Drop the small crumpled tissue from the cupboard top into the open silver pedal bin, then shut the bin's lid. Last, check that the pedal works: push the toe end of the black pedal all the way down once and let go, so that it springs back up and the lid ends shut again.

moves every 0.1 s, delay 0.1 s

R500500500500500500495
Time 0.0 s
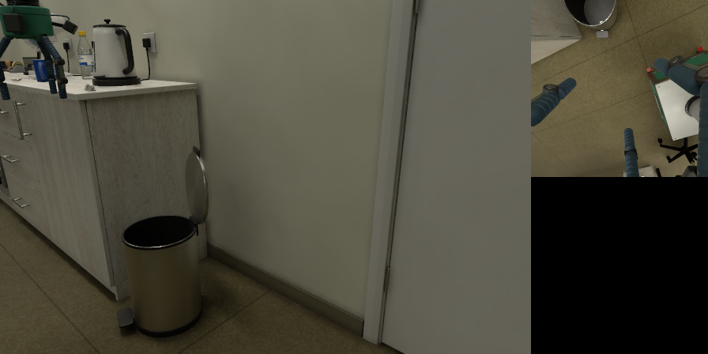C519 R365528480500600501592501462128e357351405

R499497506501501500500
R497492516504502500485
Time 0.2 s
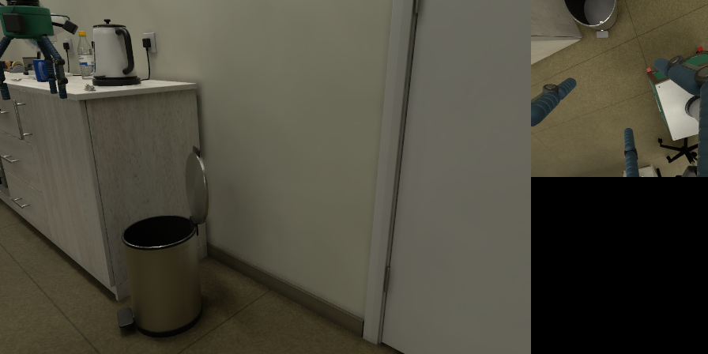C519 R365528480500600501592501462128e357351405

R494486530507504499500
R492481540509506499481
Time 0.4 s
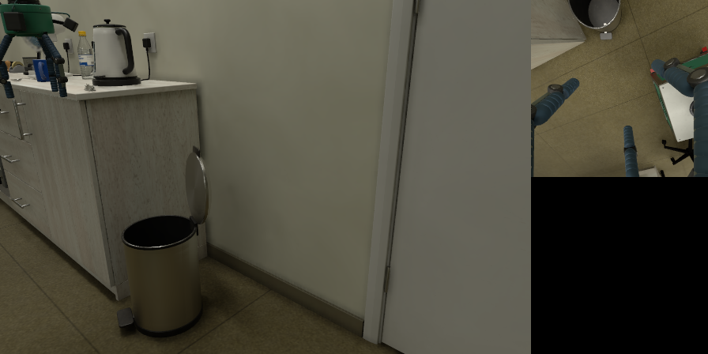C519 R364526484500600504592502460114e357350405

R491479549511507499500
R491479552512508499488
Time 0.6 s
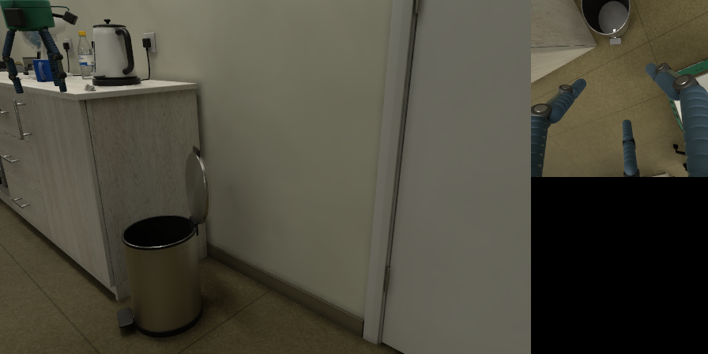C519 R362522493501599511590504456102e355350405

R490481554512508499500
R490482555512508499489
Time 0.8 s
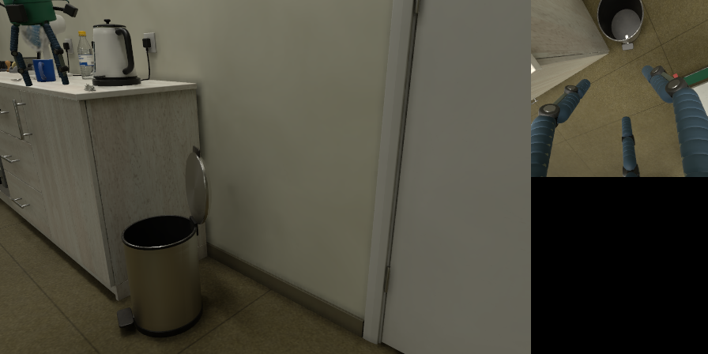C519 R360518504503598519587507451091e354350405

R490484555513508499500
R489486556514508499489
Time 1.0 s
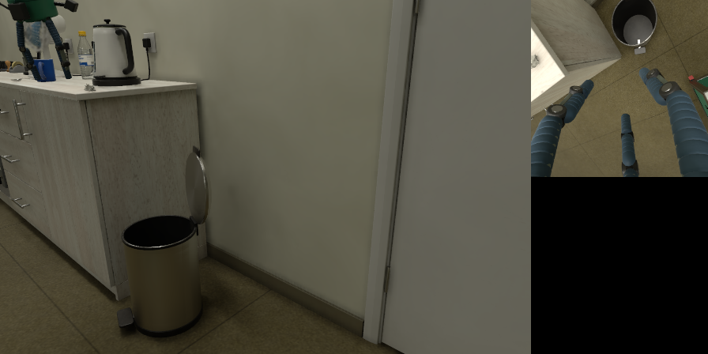C519 R358515513504597524585510448082e352351407

R490490556514508499500
R490492557514508499490
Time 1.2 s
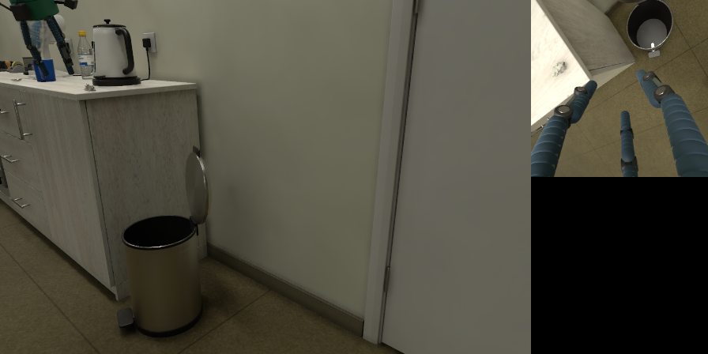C519 R355512527507593535581515443071e350353409

R489495556514508499500
R490498555514507499495
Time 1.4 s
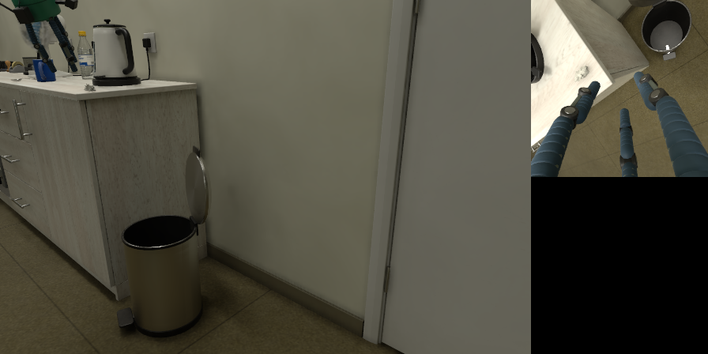C519 R353511536509591541578519441063e348356413

R492500547512506499500
R494502537510505499500
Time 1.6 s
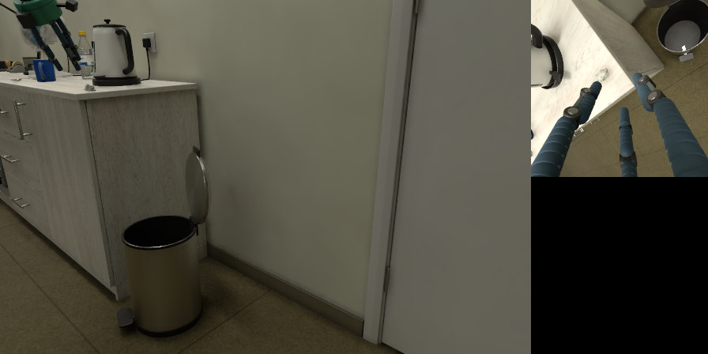C519 R350510550513586550575525438058e346362416

R496500523507504499500
hold
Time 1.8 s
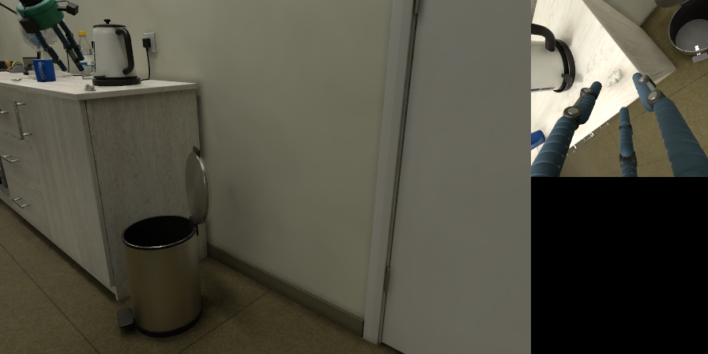C519 R349511557515583554573528437058e344368418

R500499502
hold
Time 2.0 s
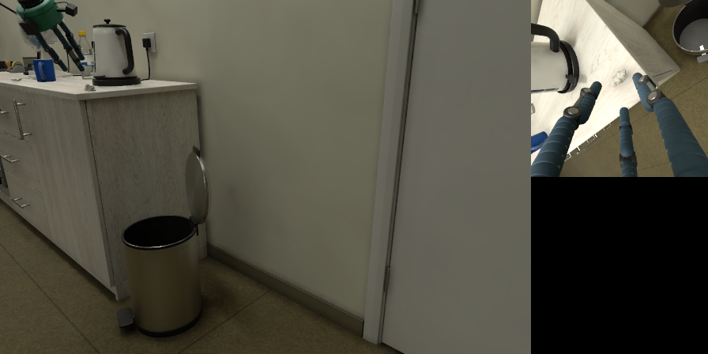C519 R349511558516582555572528437058e343370418

hold
hold
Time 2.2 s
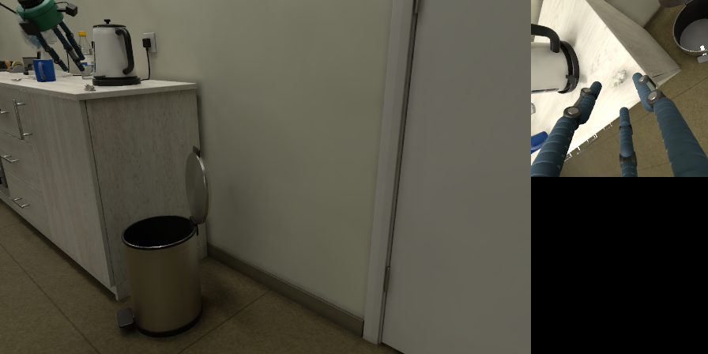C519 R349511558516582555572529437058e343370418

hold
R501499500
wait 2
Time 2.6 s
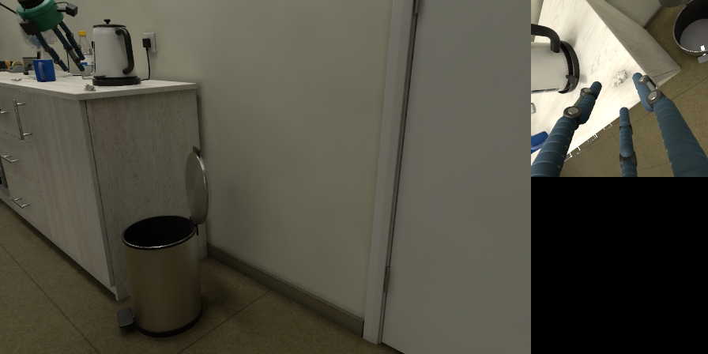C519 R349511558516582555572529437058e344370418

hold
R501506506
R502514513
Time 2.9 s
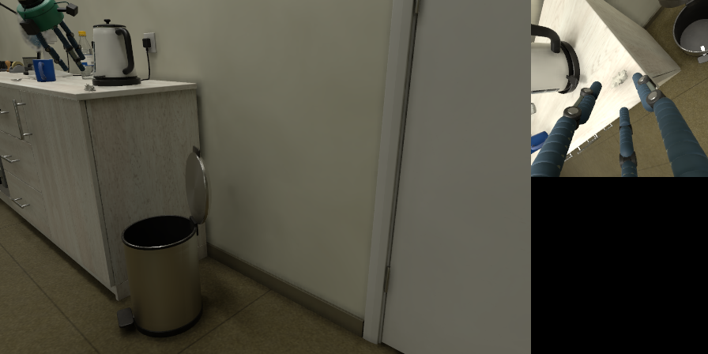C519 R349511558516582555572529437058e344370417

R502522520
R502525521
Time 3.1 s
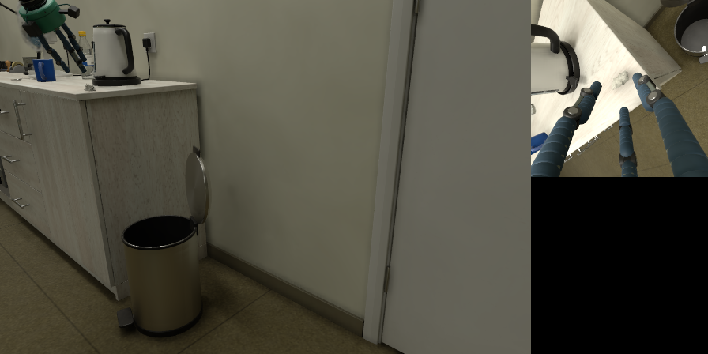C519 R350513561516582555572529437058e344373420

R503524521
R503523517500499500500
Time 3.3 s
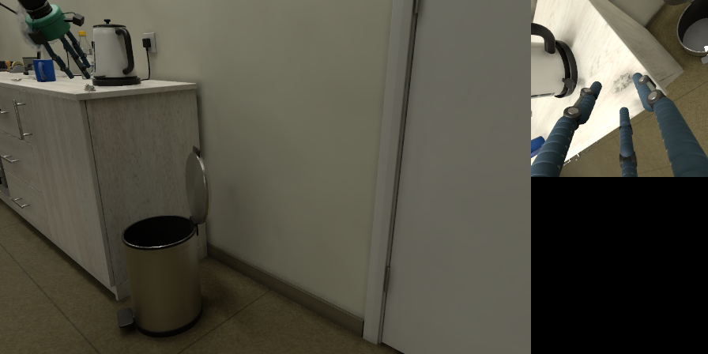C519 R350518565516582555572528437058e344378425

R503518511
R502513508
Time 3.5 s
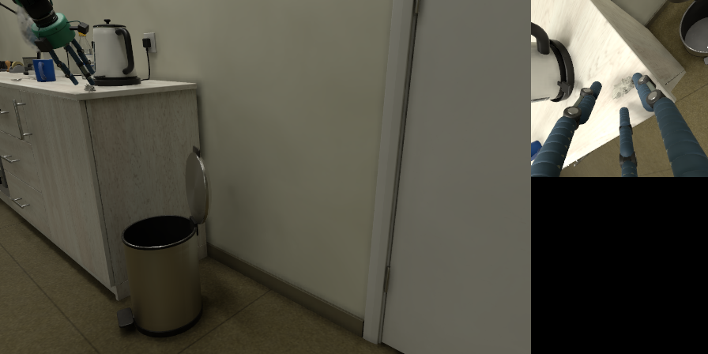C519 R351523569516582555572528437058e344382429

R501508503
hold
